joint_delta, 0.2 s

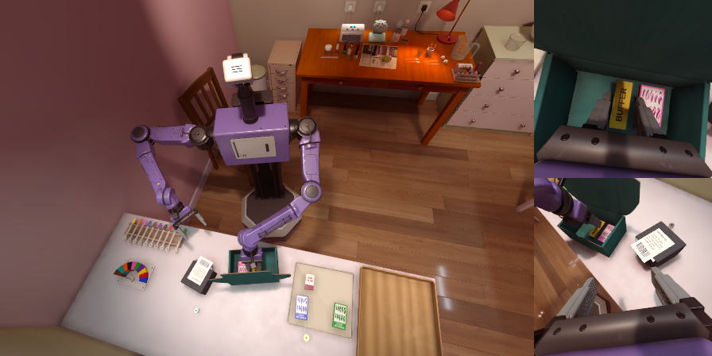R joints 71 102 95 131 85 42 -27, 444 -308 970, 51 43 -74, 64 -77 0, 94. L joints 67 5 93 68 18 85 47, 606 -40 838, 46 1 -89, 3 -100 0, 42. Torso joints 776. Base. Camera 830 133 2028, -52 -7 -85, 2 100 -10

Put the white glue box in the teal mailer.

R500499500500499501502500 L557564511593535563461500 B500500500
